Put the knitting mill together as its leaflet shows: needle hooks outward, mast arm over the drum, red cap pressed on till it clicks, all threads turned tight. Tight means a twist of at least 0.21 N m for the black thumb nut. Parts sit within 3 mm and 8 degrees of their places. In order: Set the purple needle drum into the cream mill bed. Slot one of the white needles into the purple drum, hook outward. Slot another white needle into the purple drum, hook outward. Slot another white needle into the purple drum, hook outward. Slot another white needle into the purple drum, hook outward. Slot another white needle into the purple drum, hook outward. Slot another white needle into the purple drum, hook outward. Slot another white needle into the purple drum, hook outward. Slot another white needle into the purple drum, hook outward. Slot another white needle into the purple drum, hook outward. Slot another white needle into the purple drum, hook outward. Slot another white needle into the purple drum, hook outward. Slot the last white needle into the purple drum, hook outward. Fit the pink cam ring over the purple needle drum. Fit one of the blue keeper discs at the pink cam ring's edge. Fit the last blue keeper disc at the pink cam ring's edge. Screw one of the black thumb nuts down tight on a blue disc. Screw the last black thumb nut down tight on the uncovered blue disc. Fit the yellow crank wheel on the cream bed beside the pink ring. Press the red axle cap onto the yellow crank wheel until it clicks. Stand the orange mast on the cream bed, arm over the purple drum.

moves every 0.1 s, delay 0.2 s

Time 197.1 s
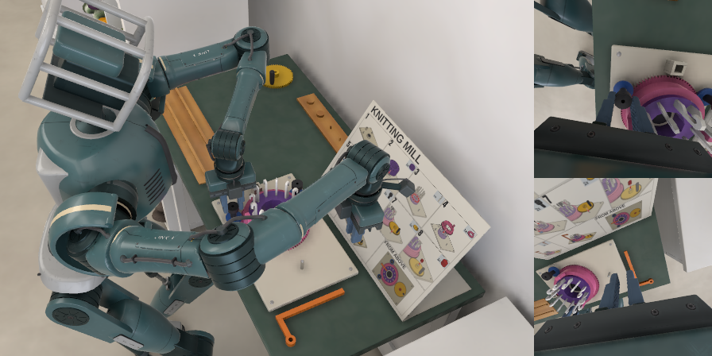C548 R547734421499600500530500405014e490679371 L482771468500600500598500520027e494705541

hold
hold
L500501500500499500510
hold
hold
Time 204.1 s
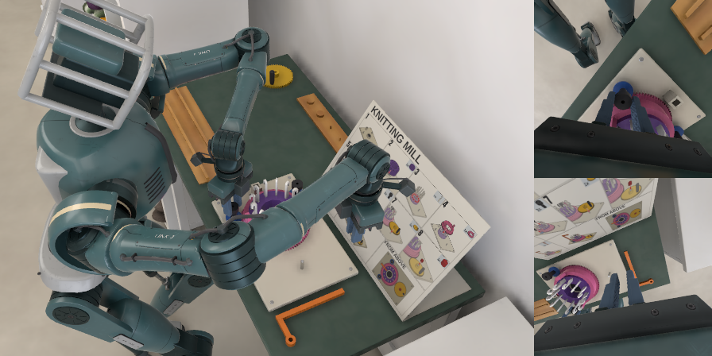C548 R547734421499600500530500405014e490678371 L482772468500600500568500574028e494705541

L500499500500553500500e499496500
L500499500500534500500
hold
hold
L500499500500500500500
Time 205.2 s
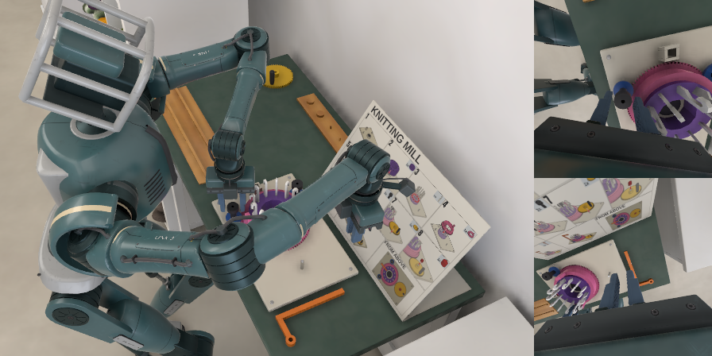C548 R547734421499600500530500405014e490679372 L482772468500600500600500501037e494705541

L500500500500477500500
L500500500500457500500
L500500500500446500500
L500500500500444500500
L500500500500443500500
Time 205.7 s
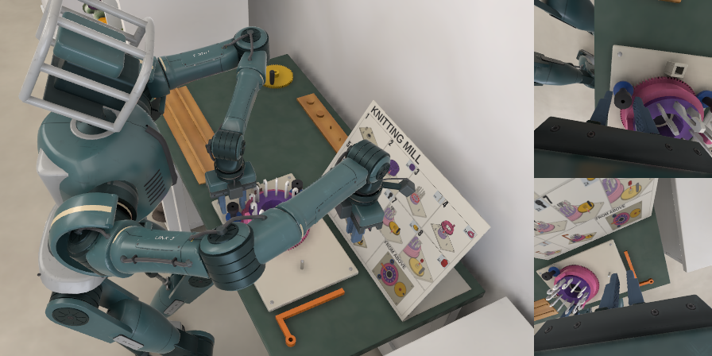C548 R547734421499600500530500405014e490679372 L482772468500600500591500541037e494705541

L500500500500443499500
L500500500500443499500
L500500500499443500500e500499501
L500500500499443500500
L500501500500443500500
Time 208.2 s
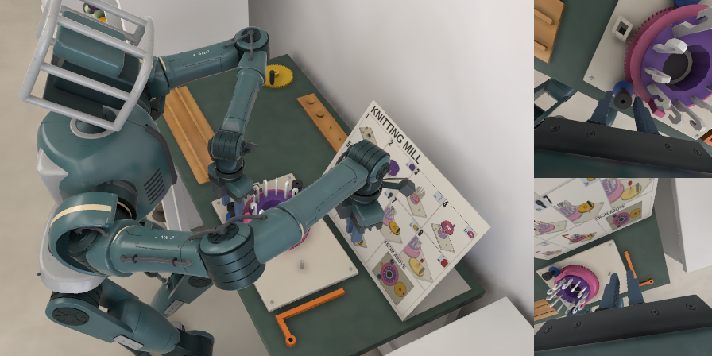C548 R547734421499600500530500405014e490679371 L482772468500600500575500434037e494705541

L500500500500498500500
L500500500500500500463
hold
hold
hold
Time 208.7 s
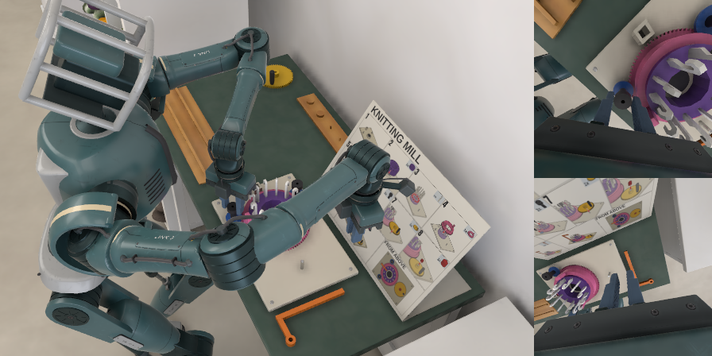C548 R547734421499600500530500405014e490679371 L482772468500600500587500451029e494705541

L500500500500504500500
L500500500500523500500e500497500
L500500500500544500500
L500500500500555500500
L500500500500556500500
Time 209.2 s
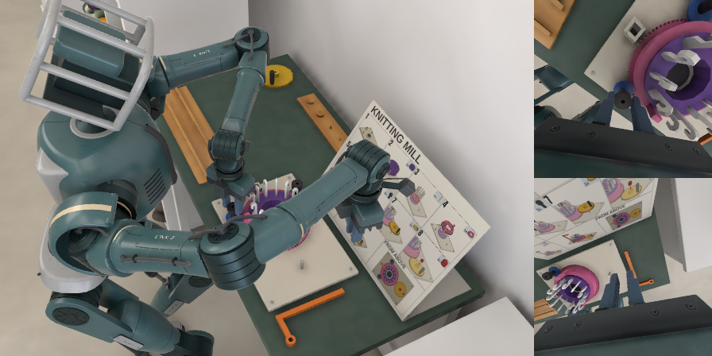C548 R547734421499600500530500405014e490679371 L482772468500600500567500426029e494704541

L500500500500556500500
L500500500500557500500e500499500
L500500500501557500500
L500500500501557500500
L500500500501557500500
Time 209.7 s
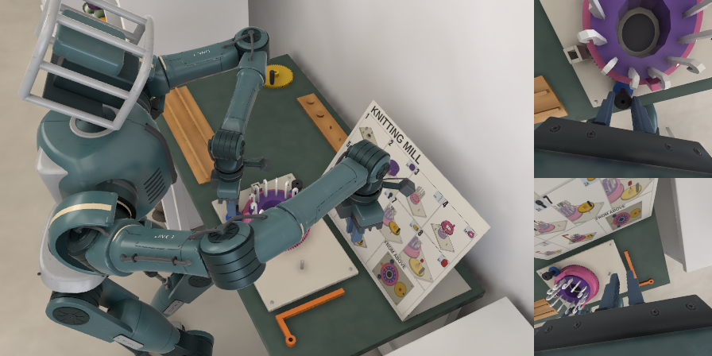C548 R547734421499600500530500405014e490679371 L482772468500600500482500402029e494705542

L500500500501557500500
L500500500501557500500e500497498
L500500500501557500500
L500500500501557500500
L500500500500557500500
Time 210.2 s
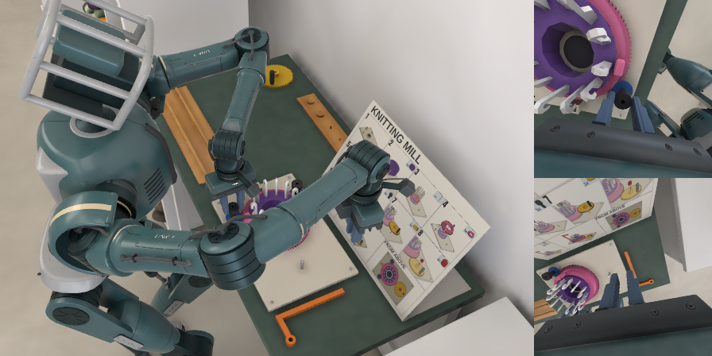C548 R547734421499600500530500405014e490679371 L482772468500600500403500474029e494705541

L500499500500557500500e500498500
L500499500500557500500
L500499500500557500500
L500499500500557500500
L500499500500557500500
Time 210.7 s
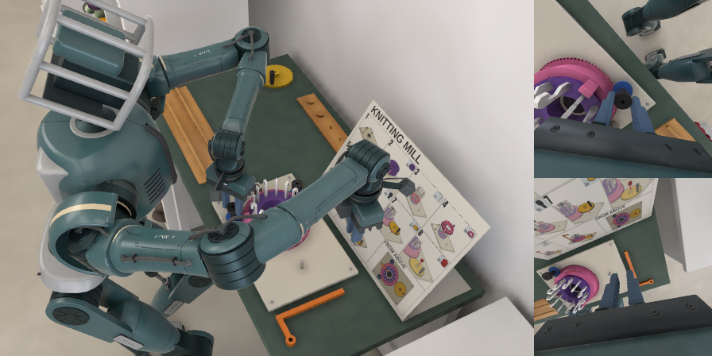C548 R547734421499600500530500405014e490679371 L482772468500600500422500562029e494705541

L500499500500557500500e500498501
L500499500500557500500
L500499500500557500500
L500499500500557500500
L500499500501557500500
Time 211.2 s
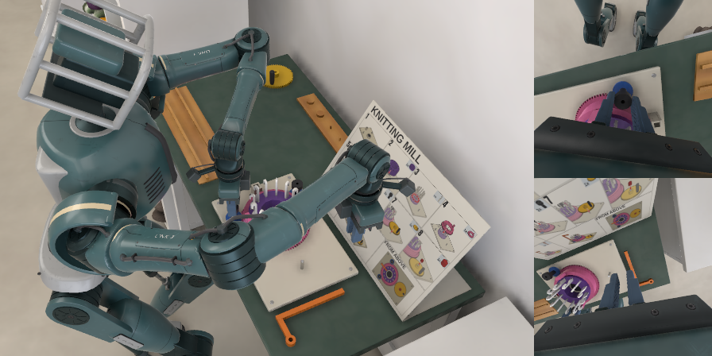C548 R547734421499600500530500405014e490678371 L482772468500600500513500599029e494705541

L500499500501557500500e500495498
L500499500500557500500
L500499500500557500500
L500499500501553500500
L500499500500534500500
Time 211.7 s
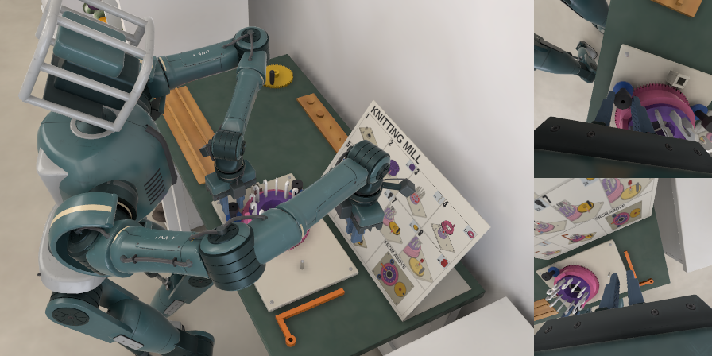C548 R547734421499600500530500405014e490679371 L482772468500600500592500540029e494705542

L500499500500513500500
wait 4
L500498500
hold
hold
L500498500500500500510
L500498500500500500508
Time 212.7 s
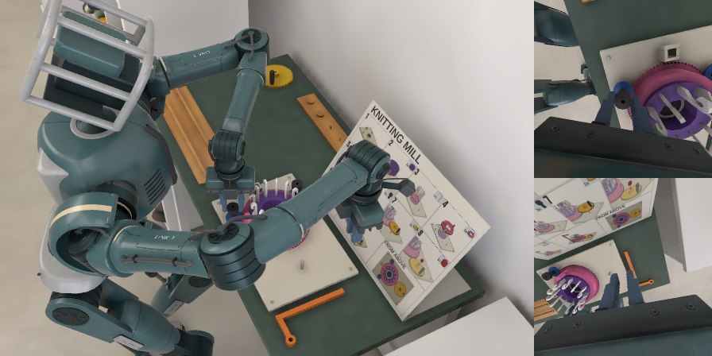C548 R547734421499600500530500405014e490679372 L482772468500600500600500501029e494706541

hold
hold
L500500500500488500500
L500500500500466500500
L500500500500450500500e500497499
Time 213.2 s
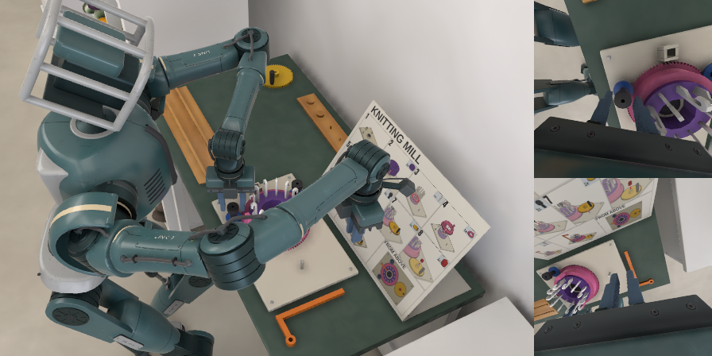C548 R547734421499600500530500405014e490679371 L482771468500600500600500502037e494705542

L500500500500444500500
L500500500500443499500
L500501500500443500500
L500500500500443500500
L500500500500443500500
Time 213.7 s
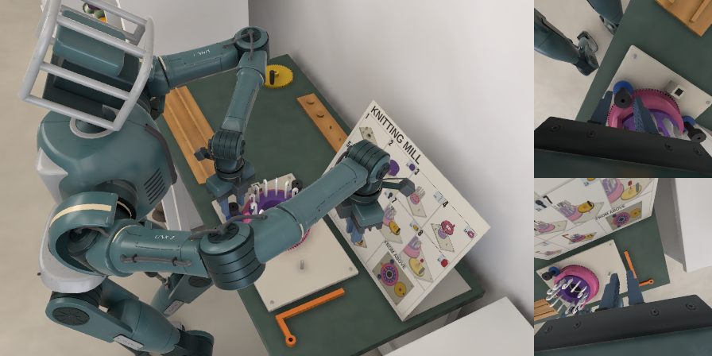C548 R547734421499600500530500405014e490679371 L482771468500600500567500574037e494705541

L500500500499443500500e499496500
L500500500499444500500
L500500500500444500500
L500500500500443500500
L500500500500443500500
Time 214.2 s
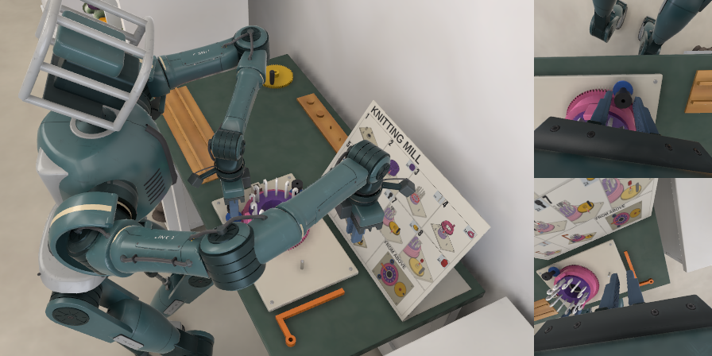C548 R547734421499600500530500405014e490679371 L482771468500600500471500596037e494704541

L500500500500443500500
L500500500500443500500
L500500500500443499500
L500500500500443499500
L500500500500443500500e500497500
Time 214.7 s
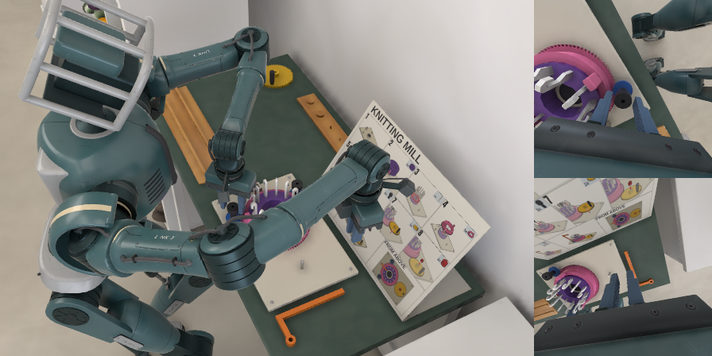C548 R547734421499600500530500405014e490679371 L482771468500600500403500525037e494705541

L500500500499443500500
L500500500499444500500
L500500500500444500500
L500500500500443500500
L500500500500443500500e500497499
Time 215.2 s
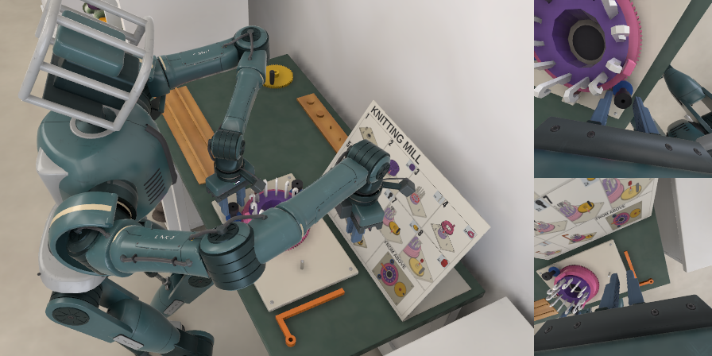C548 R547734421499600500530500405014e490679371 L482771468500600499436499423037e494704541

L500500500500443500500
L500500500500443500500
L500500500500443500500
L500500500500444500500
L500500500500443500500
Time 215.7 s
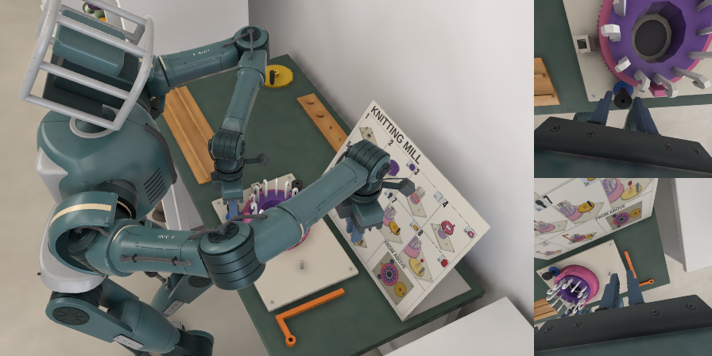C548 R547734421499600500530500405014e490679371 L482772468500600500524500403037e494704541

L500500500500455500500e500498500
L500500500500477500500
hold
hold
L500500500500501500463
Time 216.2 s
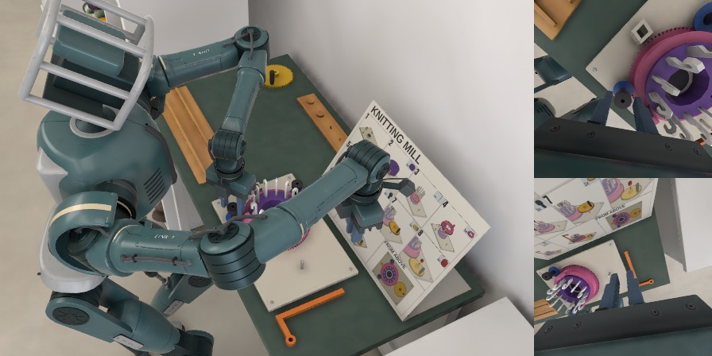C548 R547734421499600500530500405014e490679371 L482771468500600500587500451037e494704541

hold
hold
hold
hold
hold
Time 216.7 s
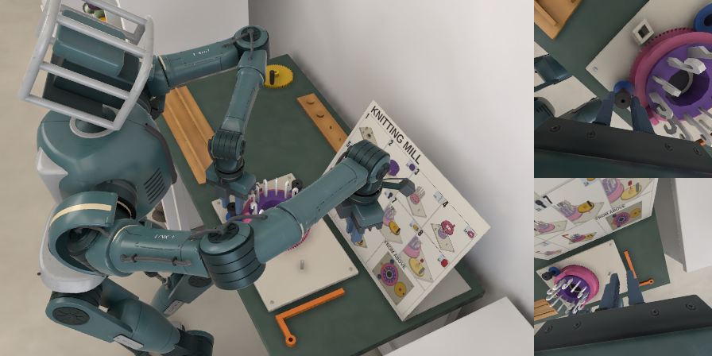C548 R547734421499600500530500405014e490679371 L482772468500600500587500450027e494704541

L500500500500512500500
L500500500500534500500
L500500500500550500500
L500500500500556500500
L500500500500557500500e500498501
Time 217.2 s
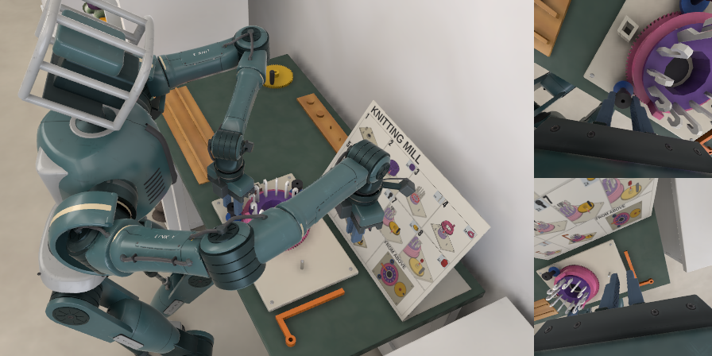C548 R547734421499600500530500405014e490679371 L482772468500600500567500426027e494704541

L500500500500557500500
L500500500501557500500
L500500500501557500500
L500499500500557500500
L500499500500557500500
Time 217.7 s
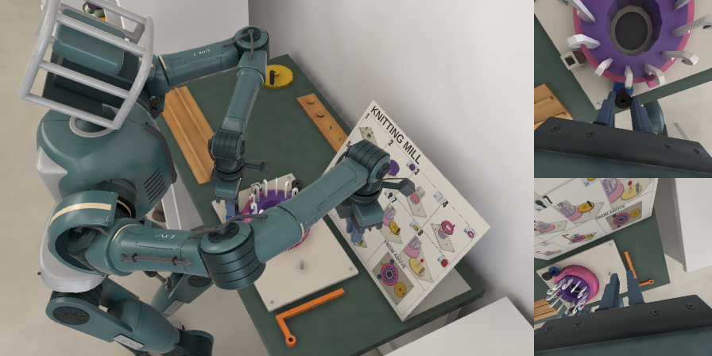C548 R547734421499600500530500405014e490678371 L482772468500600500471500404027e494704541

L500499500500557500500e499496499
L500499500500557500500
L500499500500557500500
L500499500500557500500
L500499500500556500500
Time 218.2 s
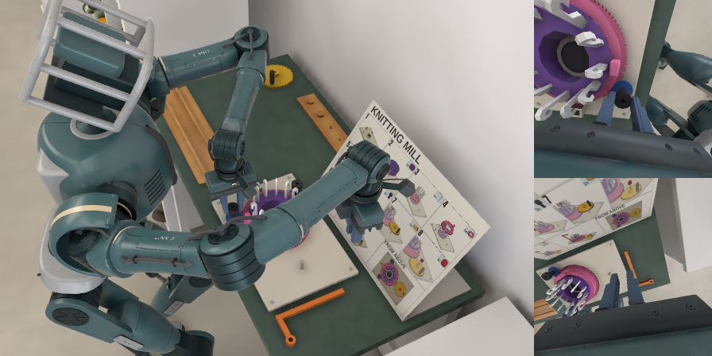C548 R547734421499600500530500405014e490679372 L482772468500600500401500485027e494704541

L500499500500556500500e500498499
L500499500501557500500
L500499500501557500500
L500499500500557500500
L500499500500557500500
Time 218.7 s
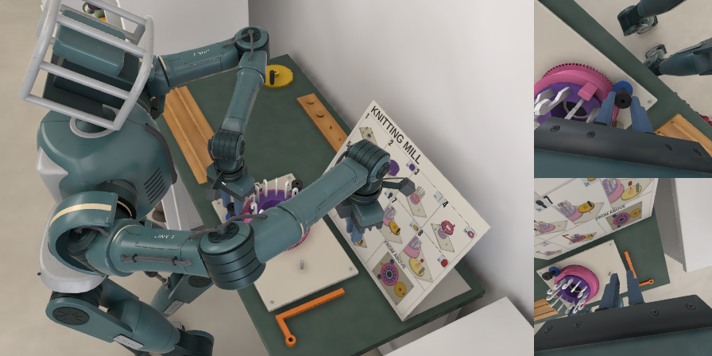C548 R547734421499600500530500405014e490679371 L482772468500600500429500570027e494704541

L500499500501557500500e500497498
L500499500501557500500
L500499500501557500500
L500499500501557500500
L500499500501557500500e501498500
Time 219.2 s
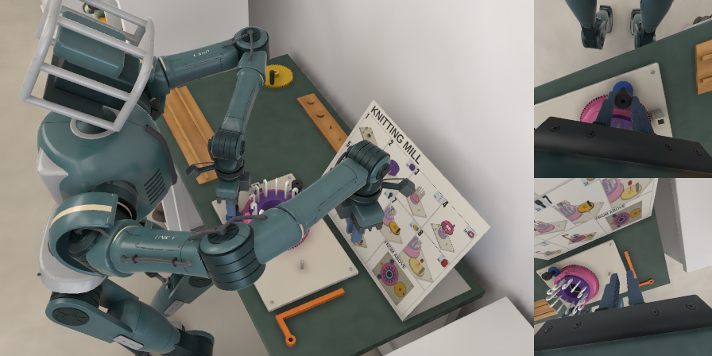C548 R547734421499600500530500405014e490679371 L482772468500600499523501597027e494705542

L500499500501557500500
L500499500501557500500
L500499500500556500500
L500499500500544500500
L500499500500523499500
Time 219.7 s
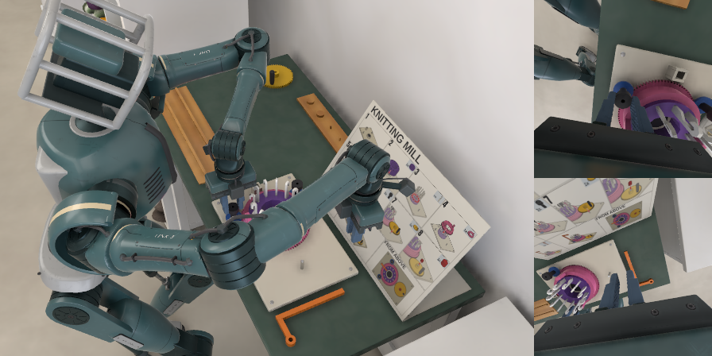C548 R547734421499600500530500405014e490679371 L482772468500600500598500521027e494705541

hold
hold
L500499500500500500510
hold
hold
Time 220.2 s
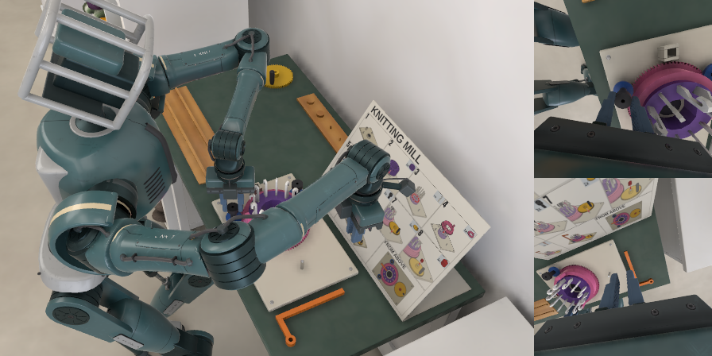C548 R547734421499600500530500405014e490679371 L482772468500600500600500500028e494706541

hold
L500500500500496499500
L500500500500477499500e500497500
L500500500500457500500
L500500500500446500500
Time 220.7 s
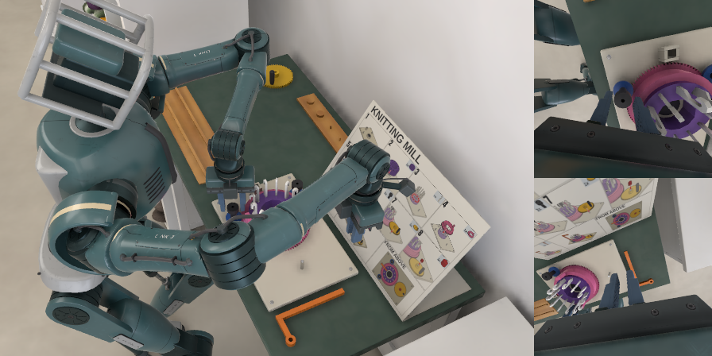C548 R547734421499600500530500405014e490679371 L482771468500600500600500506037e494705541

L500500500500444500500
L500500500499444500500e499497500
L500500500499444500500
L500500500500444500500
L500500500500444500500
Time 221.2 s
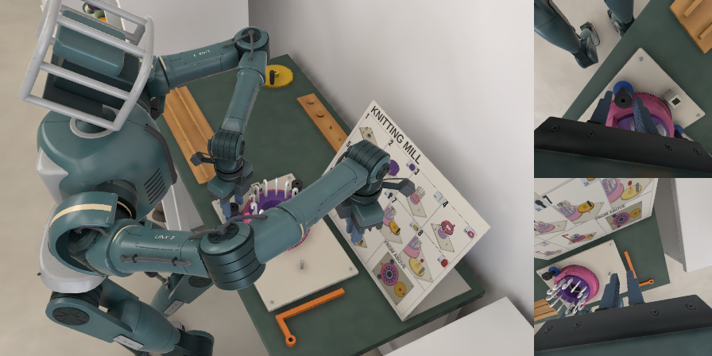C548 R547734421499600500530500405014e490679371 L482771468500600500552500586037e494705541

L500500500500443500500
L500500500499443500500
L500500500499444500500
L500500500500444500500e500496499
L500500500500444500500
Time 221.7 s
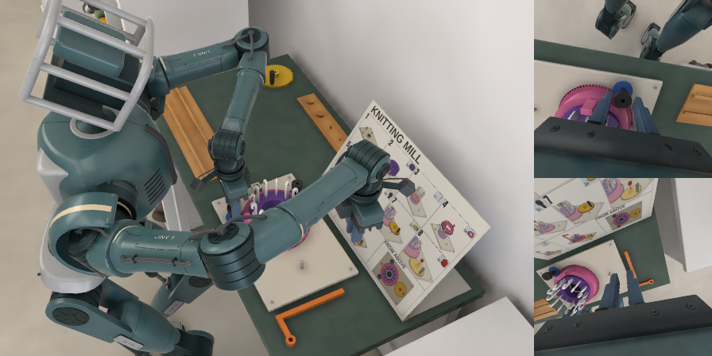C548 R547734421499600500530500405014e490679372 L482771468500600500454500589037e494705541

L500500500500444499500
L500500501500444500500
L500500500500444500500
L500500500500443500500
L500500500500447499500
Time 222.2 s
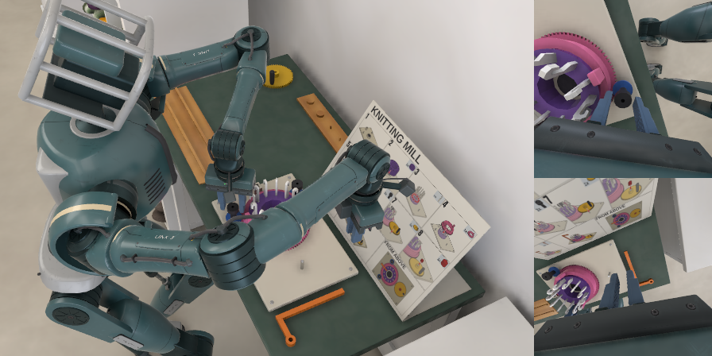C548 R547734421499600500530500405014e490679371 L482771468500600500400500508037e494704541

L500500500500466500500
hold
hold
L500500500500500499463
hold
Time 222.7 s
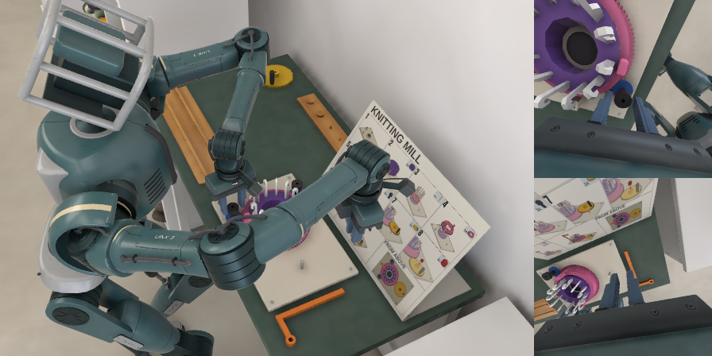C548 R547734421499600500530500405014e490679371 L482771468500600500414500449037e494705541

hold
hold
L500500500500504500500
L500500500500523501500
L500500500500544501500e500499502
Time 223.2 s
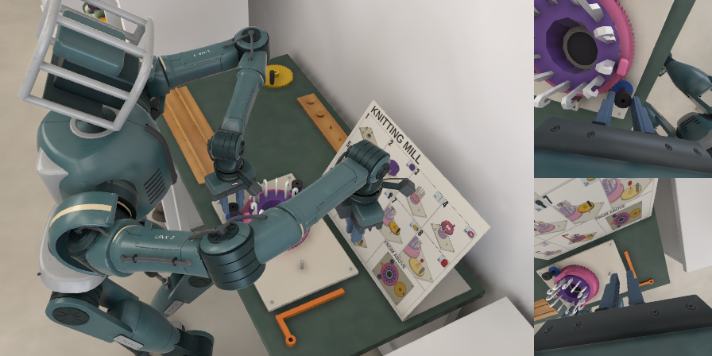C548 R547734421499600500530500405014e490679371 L482771468500600500413501451029e494705541

L500500500500555501500
L500500500500557501500
L500500500500557501500
L500500500501557501500e500497499
L500500500501557500500
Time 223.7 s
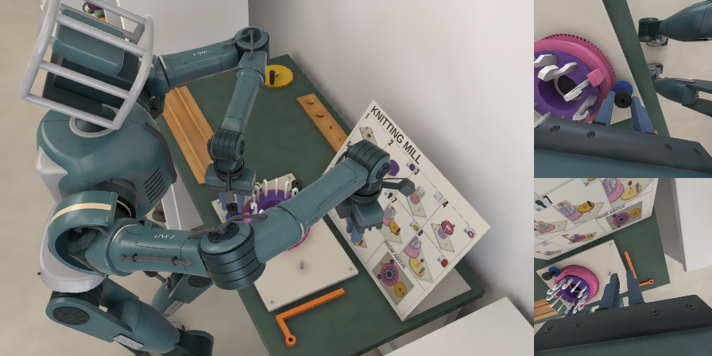C548 R547734421499600500530500405014e490679371 L482772468500600500405501530029e494705541

L500500500501557500500
L500500500501557501500
L500499500501558501500
L500499500501558500500
L500499500501557500500e500496498
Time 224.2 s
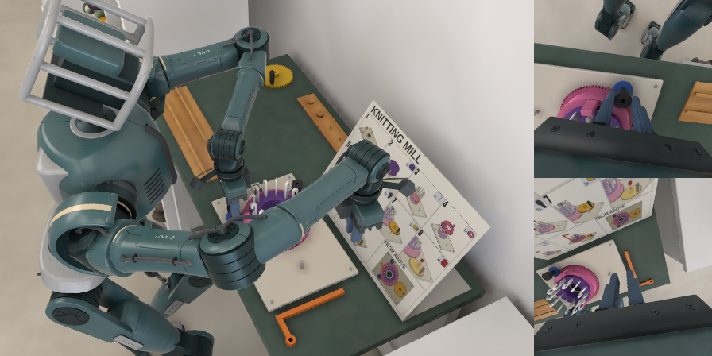C548 R547734421499600500530500405014e490679371 L482772468500600499487501599029e494705542

L500499500501557500500
L500499500501554499500
L500499500501536499500
hold
L500500500500504500500
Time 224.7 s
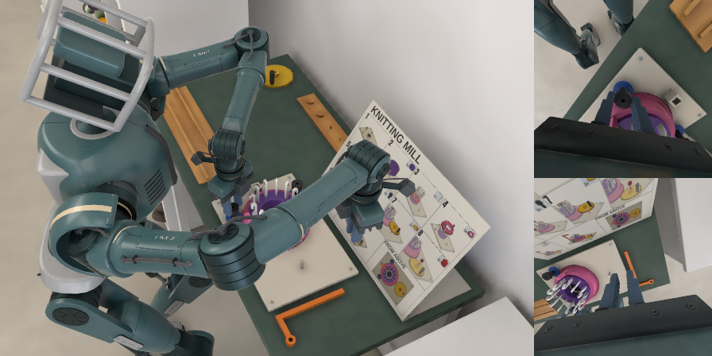C548 R547734421499600500530500405014e490679372 L482772468500600500567500575029e494705542

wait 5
L500501500
hold
hold
L500501500500521500500
L500501500500539500500
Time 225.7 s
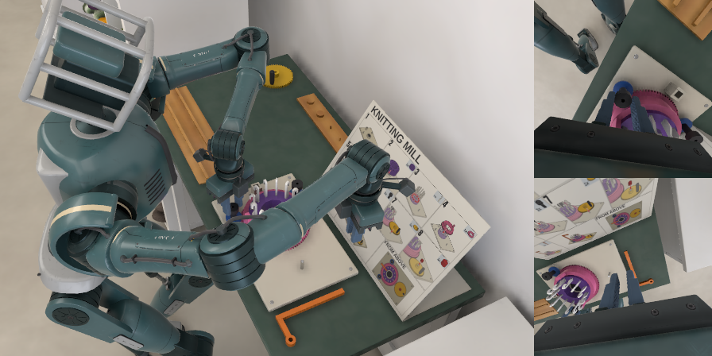C548 R547734421499600500530500405014e490679372 L482771468500600500571500570028e494705541

L500501500500532500500
hold
hold
hold
R491500494500499500500 L500500500501502500510
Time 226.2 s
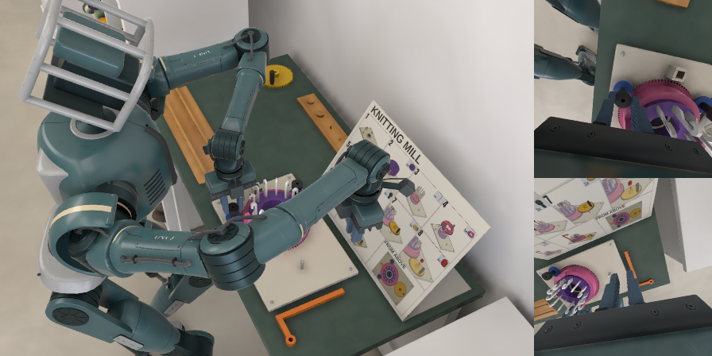C548 R547734421499600500530500405014e490679372 L482772468500600499592500540027e494705542

R481500487 L500499500
R469500479500498500500 L500489500
R460500474500497500500 L500477501e497483502
R455500470500497500500 L500465504500499500500
R454500469500498501500 L501460509500496500507
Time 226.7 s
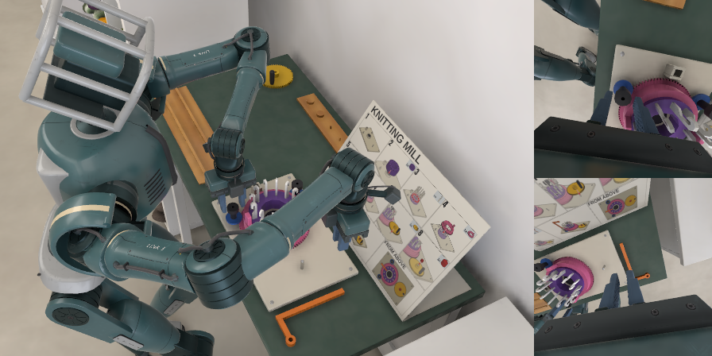C548 R538734415500600500532500405014e485679364 L482769468500600500592500538037e494705541

R454500469500497501500 L504469524500488500500
R454500469500497501500e462510462 L507484540500480500500
R453500469500497501500e460513465 L509496551500476500500
R454500470500497501500 L510501554500474500500
R456501471500497501500 L511503555500473500500
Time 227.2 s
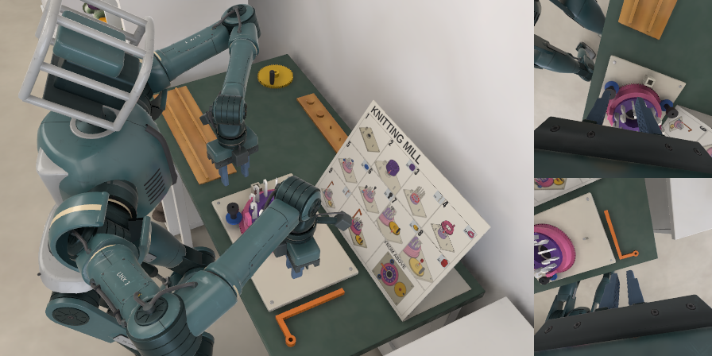C548 R514734399500600500537500407014e467682342 L484754481500600500583500556044e487696553

R461500474 L511503556500473500500
R470500480499498501500 L510503556500473501500e453509539
R480500486 L510504556500473501500e453509532
R490500492 L511503556501473500500e454510527
R496500497 L511503556501473500500e456511522
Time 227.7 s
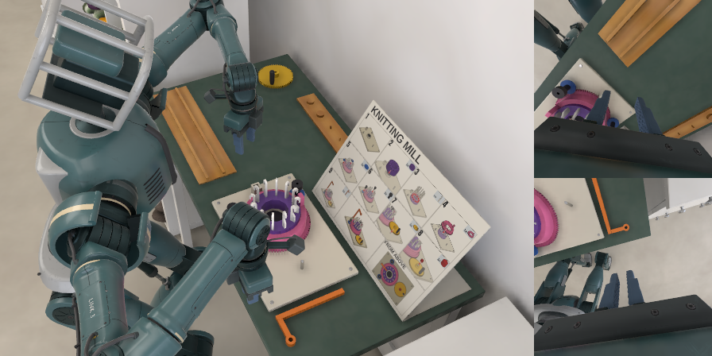C548 R494734386500600500541500409014e448694328 L490756510500600499546501589044e465701578

L511503555501473500500
L510503555500473500500
L510503555500473500500
L511503555501473500500
L511503556501473500500
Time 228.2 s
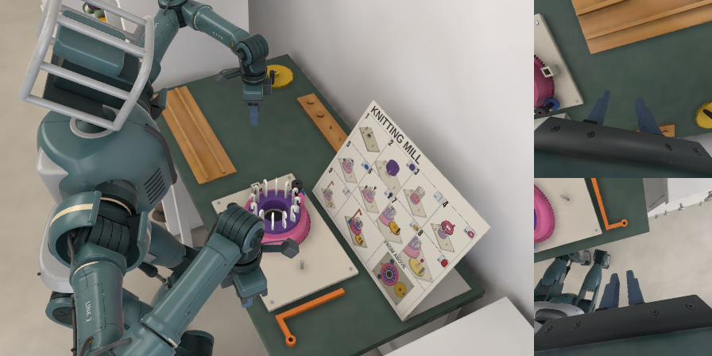C548 R493734384500600500541500409014e446696327 L495757539500600499498501600044e442707590

L511503555500473499500
L510503555500473499500
L511502555501473500500
L511503555501473500500
L511503555501473500500
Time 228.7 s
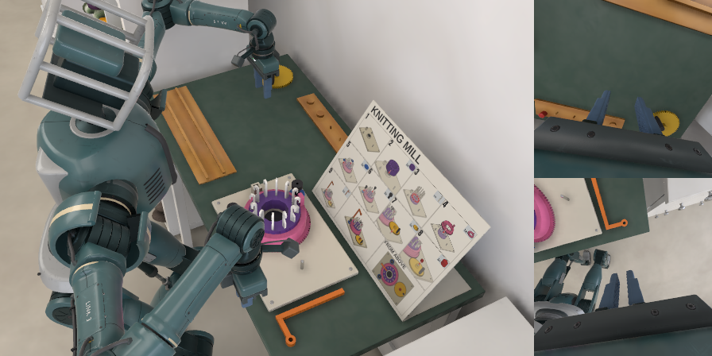C548 R493734384499600500541500409014e446695327 L501759568500600499451501587044e430710592

L511503555500473500500
L511502555500473500500
L511503555501473499500
L511504554501474499500e517495497
L510509548501477500500e519496496
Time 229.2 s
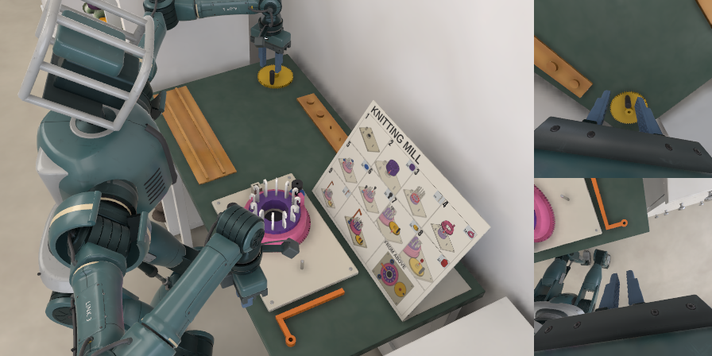C548 R493734384499600500541500409014e446695327 L506761600500600500413500549044e432711592

L509514540501481500500e520498496
L507518524501488499500e514500497
L504518510500495499500e507501499
L502511501
L501505499
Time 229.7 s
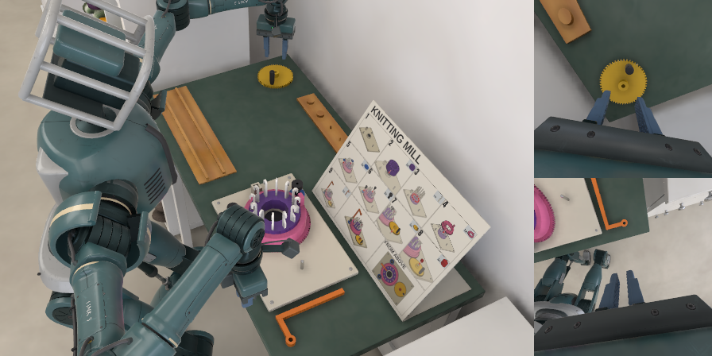C548 R493734384499600500541500409014e446695327 L510767617500600500402500522044e439709590

hold
hold
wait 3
R500500499
hold
hold
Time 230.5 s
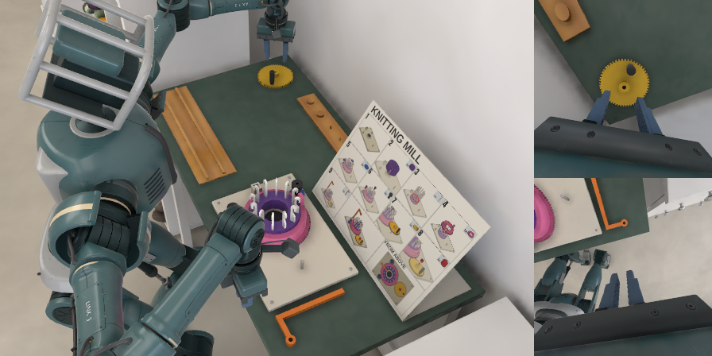C548 R493734384499600500541500409014e446695327 L510769617500600500402500522044e440710590

hold
L500509500
L500518499501501500500
L499526499501502500500
L499527500500502500500
L499524500
